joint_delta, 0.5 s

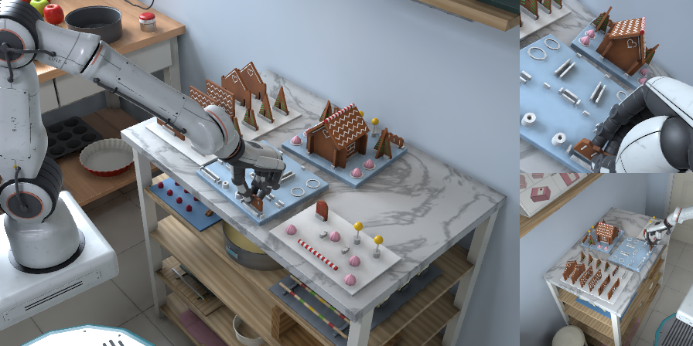R joints 32 0 128 40 33 -83, 523 -172 66, 0 0 -100, 100 8 0, 2, tips 22 55 176, 33 79 178, 9 78 178, -14 60 80, -31 59 72. Torso joints 466. Base. Camera -168 -1126 1031, 48 64 -61, 81 -59 1

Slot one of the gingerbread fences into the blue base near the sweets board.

R504514506537492456498t501511496i499495498m499495497r500500500l501500500
